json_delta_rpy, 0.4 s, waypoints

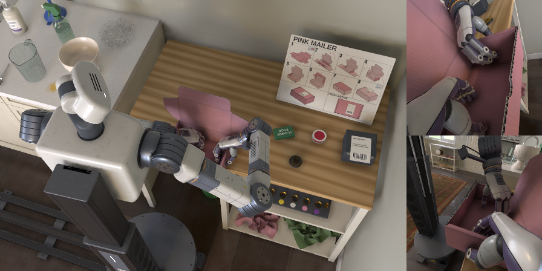R 298 -320 837, -44 10 -89, 12 99 6, 18, tips 17 32 123, 21 64 125, 4 66 125, -12 68 121, -27 67 110. L 336 -174 818, 0 0 -100, -61 79 0, 53, tips 15 -12 125, 21 -80 125, 4 -80 125, -13 -81 121, -27 -83 109. Base. Camera -504 -559 2399, 49 19 -85, 26 -96 -7

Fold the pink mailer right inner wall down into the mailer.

{"right": {"position": {"x": -1.2, "y": -0.2, "z": 5.9}, "rotation": {"roll": -0.5, "pitch": 0.1, "yaw": -0.8}, "grip": 0.00, "thumb": {"thumb_x": 2.7, "thumb_y": 29.7, "thumb_z": -13.3}, "index": {"index_x": -0.7, "index_y": -17.1, "index_z": -5.9}, "middle": {"middle_x": -0.1, "middle_y": -9.8, "middle_z": -3.4}, "ring": {"ring_x": 0.1, "ring_y": -3.8, "ring_z": -0.6}, "little": {"little_x": -0.1, "little_y": -3.6, "little_z": -0.7}}, "left": {"position": {"x": 1.6, "y": -0.7, "z": -1.2}, "grip": 0.54, "thumb": {"thumb_x": 0.0, "thumb_y": -1.6, "thumb_z": 0.0}, "index": {"index_x": 0.0, "index_y": 0.1, "index_z": 0.0}, "middle": {"middle_x": 0.0, "middle_y": -0.6, "middle_z": 0.1}, "ring": {"ring_x": 0.0, "ring_y": -0.2, "ring_z": 0.0}, "little": {"little_x": -0.7, "little_y": 0.1, "little_z": -0.1}}, "base": {"forward": 0.0, "left": -0.1, "turn_left": 0.0}}
